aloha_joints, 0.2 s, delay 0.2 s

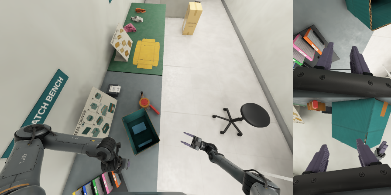R joints 1 45 -67 49 25 76 27, 279 -305 130, 41 91 -7, -89 38 -25, 64. L joints 54 43 -111 136 -64 -41 -14, 116 139 247, -16 -15 -98, -9 -98 16, 40. Torso joints 761. Base. Head 0 64. Camera 222 0 1003, 44 0 -90, 0 -100 0
[0.940, 0.758, -1.938, 2.372, -1.118, -0.723, -0.238, 0.42, 0.023, 0.782, -1.165, 0.852, 0.432, 1.327, 0.478, 0.68, 0.761, 0.000, 0.000, 0.000, -0.001, 1.120]

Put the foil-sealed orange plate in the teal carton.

[0.674, 0.903, -2.050, 2.290, -0.724, -1.031, -0.267, 0.42, 0.024, 0.780, -1.165, 0.850, 0.432, 1.328, 0.478, 0.68, 0.762, 0.000, 0.000, 0.000, -0.001, 1.120]
